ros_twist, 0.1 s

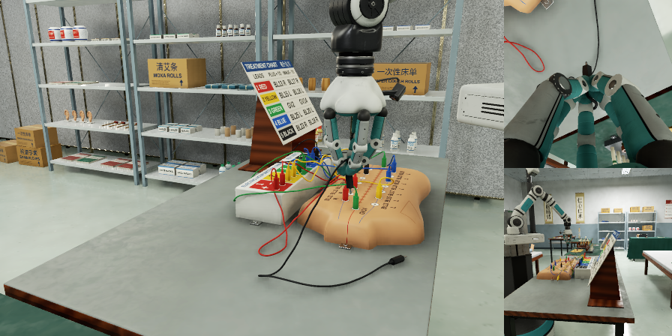R 63 529 210, 0 0 -100, -70 72 0, 0, tips 0 -5 145, 7 0 146, 4 8 147, -8 5 150, -8 -2 147. Base. Camera -521 894 395, 92 -30 -27, -31 -95 -1

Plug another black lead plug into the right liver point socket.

twist: {linear: {x: 0.190, y: -0.128, z: 0.036}, angular: {x: -0.03, y: 0.00, z: 0.55}}
gripper: {position: 0.043}
thumb: {thumb_x: 0.000, thumb_y: 0.000, thumb_z: 0.000}
index: {index_x: 0.000, index_y: 0.000, index_z: 0.000}
middle: {middle_x: 0.000, middle_y: 0.000, middle_z: 0.000}
ring: {ring_x: 0.000, ring_y: 0.000, ring_z: 0.000}
little: {little_x: 0.000, little_y: 0.000, little_z: 0.000}
cmd_vel: {linear: {x: 0.000, y: 0.000}, angular: {z: 0.00}}
